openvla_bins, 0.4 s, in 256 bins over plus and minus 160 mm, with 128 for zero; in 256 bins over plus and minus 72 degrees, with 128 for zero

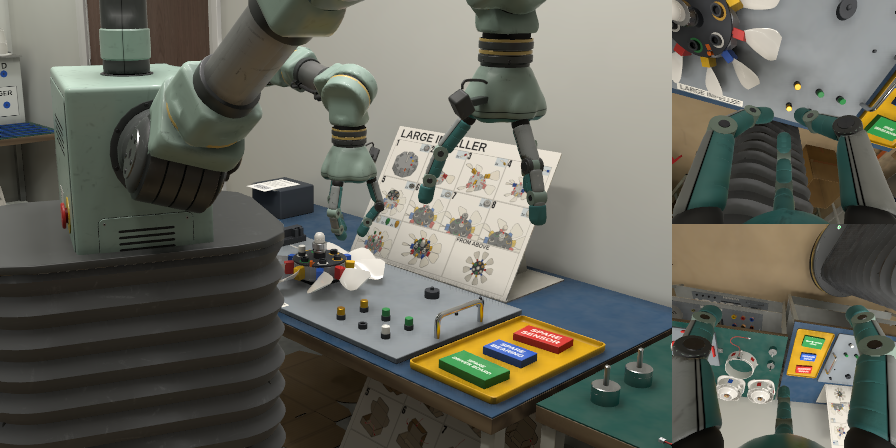R 186 -33 1012, 0 96 27, -36 -26 90, 142, tips 0 -82 147, 71 41 147, -71 41 147. L 22 8 1530, 0 96 28, 100 0 0, 29, tips 0 22 146, 20 -11 146, -20 -11 147. Base. Camera 584, 0 -96 -27

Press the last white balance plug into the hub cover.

128 128 127 128 128 128 255 128 128 128 128 128 128 128 128 128 159 163 71 129 158 136 52 128 128 128 128 128 128 128 128 128 128 128 128
